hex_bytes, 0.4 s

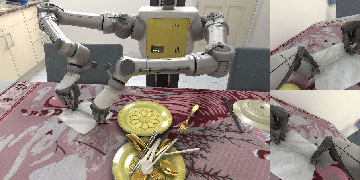R -269 498 668, 10 99 -10, -55 -3 -83, 0, tips 17 41 134, 18 55 136, 7 49 68, -11 47 60. L -146 498 589, -18 98 11, 55 1 83, 0, tips 17 -42 135, 21 -55 136, 7 -48 68, -11 -47 60. Camera 1264, -1 53 85, 100 1 0

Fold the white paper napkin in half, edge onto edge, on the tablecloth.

800800800800800800FFF800800800800800800800800800800800800800800800800800800FF8800800800800800800800800800800800800
